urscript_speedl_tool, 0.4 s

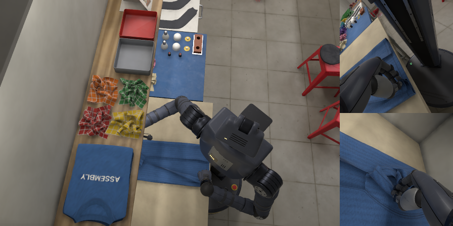R -207 1747 476, 0 100 0, -40 0 -91, 0, tips 15 49 120, 21 54 125, 4 54 124, -13 50 122, -28 52 109. L 243 1751 308, -1 100 -9, -11 -9 -99, 0, tips 17 -44 122, 21 -59 125, 3 -56 125, -12 -51 122, -27 -54 109. Base. Camera 1784, 1 92 39, 100 -1 0

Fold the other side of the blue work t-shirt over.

speedl(in_tool([-0.001, -0.003, 0.002, 0.00, 0.00, 0.01]), a=5) # right
rq_move(255) # right
set_thumb([-0.001, -0.006, 0.004]) # right
set_index([0.000, 0.007, 0.003]) # right
set_middle([0.000, 0.000, 0.000]) # right
set_ring([0.000, 0.004, 0.000]) # right
set_little([0.000, 0.004, 0.002]) # right
speedl(in_tool([0.001, -0.004, 0.000, 0.00, 0.00, 0.00]), a=5) # left
rq_move(254) # left
set_thumb([-0.001, 0.008, 0.003]) # left
set_index([0.001, -0.006, 0.002]) # left
set_middle([0.000, -0.003, 0.000]) # left
set_ring([0.000, -0.005, 0.000]) # left
set_little([-0.003, -0.003, 0.002]) # left
set_base([0.000, 0.000, 0.000])
